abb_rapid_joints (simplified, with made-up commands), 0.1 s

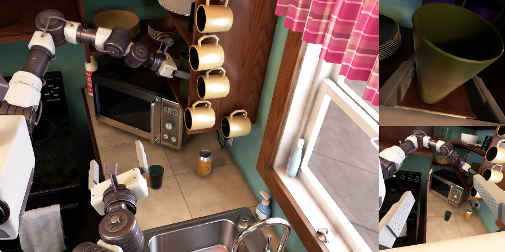R joints 72 56 -28 122 -40 41 -100, 390 -78 634, -9 99 -7, 91 11 41, 104. L joints -19 113 17 105 -30 -21 -54, 629 521 487, 88 21 -42, 23 -97 0, 71. Torso joints 879. Camera 454 -755 1287, 11 76 -64, 99 -9 6
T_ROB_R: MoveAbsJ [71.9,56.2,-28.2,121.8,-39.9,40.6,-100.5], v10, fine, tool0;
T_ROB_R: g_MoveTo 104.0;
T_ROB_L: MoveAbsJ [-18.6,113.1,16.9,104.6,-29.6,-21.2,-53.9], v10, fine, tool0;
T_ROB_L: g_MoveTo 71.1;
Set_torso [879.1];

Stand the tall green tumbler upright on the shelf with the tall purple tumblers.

T_ROB_R: MoveAbsJ [71.9,56.3,-28.0,122.0,-39.7,40.5,-100.2], v10, fine, tool0;
T_ROB_L: MoveAbsJ [-22.8,115.1,18.1,101.4,-26.5,-20.1,-53.9], v200, fine, tool0;
T_ROB_L: g_MoveTo 59.9;
